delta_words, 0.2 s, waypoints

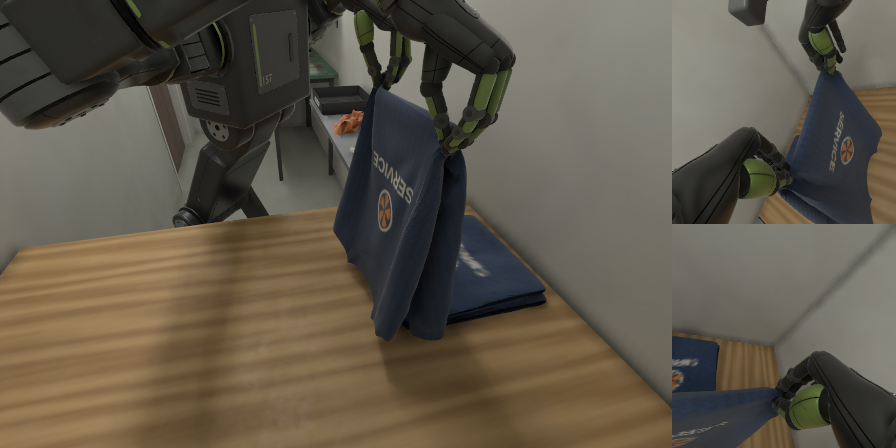R 126 138 330, 4 100 -2, 93 -4 -36, 0, tips 19 42 123, 23 57 127, 8 49 127, -12 47 121, -28 50 109. L 71 138 552, 6 100 -2, -90 6 44, 0, tips 14 -47 124, 16 -62 127, 4 -59 126, -12 -48 120, -28 -53 109. Base. Camera 547, 1 62 78, 100 -2 0

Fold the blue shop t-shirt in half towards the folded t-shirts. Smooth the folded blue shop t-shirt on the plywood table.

R right 13 down 5 near 6 tipaway 0t500530484i496477490m497488494r500501500l500500500 L right 10 down 6 near 5 tipaway 0t505467482i503525491m501512495r500500500 B500500500
